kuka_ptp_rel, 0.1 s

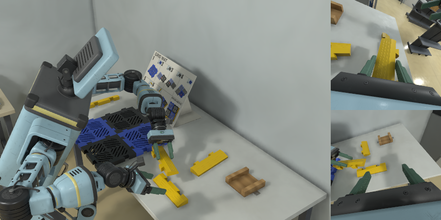R joints 92 104 -60 134 -94 31 12, 465 -370 987, 74 36 -57, 44 -90 0, 88. L joints 114 26 -94 100 -86 28 1, 516 -89 894, 12 -83 -55, -94 -28 21, 53. Torso joints 353. Base. Camera 442 -1507 1978, 5 86 -51, 100 -7 -3

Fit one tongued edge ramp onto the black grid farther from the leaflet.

R: PTP_REL {A1 0.00, A2 0.03, A3 -0.02, A4 -0.01, A5 0.04, A6 -0.03, A7 -0.05}
L: PTP_REL {A1 -1.24, A2 0.18, A3 1.28, A4 0.89, A5 2.91, A6 2.37, A7 -5.09}
L: GRIP(47.4)
